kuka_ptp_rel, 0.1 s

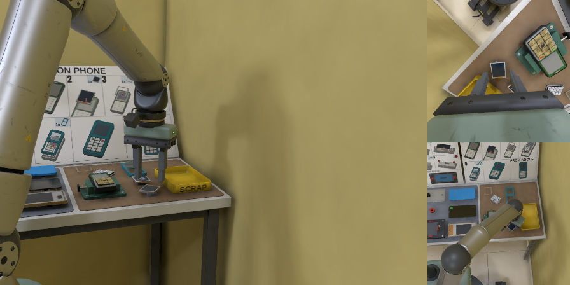R joints -43 19 3 101 -1 59 -5, 384 351 45, 0 0 -100, -79 62 0, 48. Torso joints 326. Camera 95 -636 369, 40 89 -23, 91 -40 5

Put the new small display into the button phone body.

PTP_REL {A1 0.02, A2 0.35, A3 0.01, A4 0.37, A5 -0.02, A6 -0.71, A7 0.05}
GRIP(43.9)
